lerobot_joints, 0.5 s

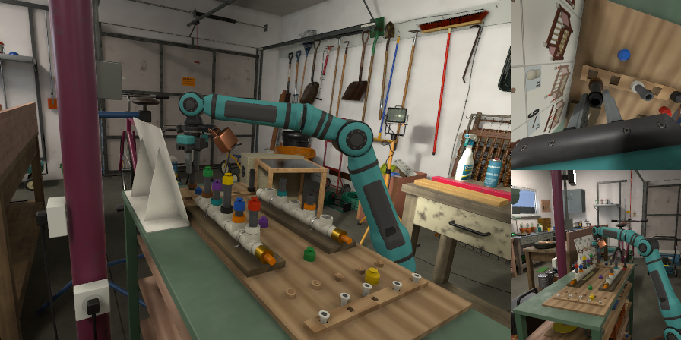R joints 34 21 65 0 94 -149, 721 -454 133, 0 0 -100, -91 -42 0, 25. Camera 1126 525 376, -55 -80 -22, -83 55 6
{"j1.pos": 34.5, "j2.pos": 20.8, "j3.pos": 65.3, "j4.pos": -0.1, "j5.pos": 93.8, "j6.pos": -149.2, "grip.pos": 23}

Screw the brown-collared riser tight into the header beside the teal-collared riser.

{"j1.pos": 33.9, "j2.pos": 9.3, "j3.pos": 75.8, "j4.pos": -0.1, "j5.pos": 94.8, "j6.pos": -156.0, "grip.pos": 0}
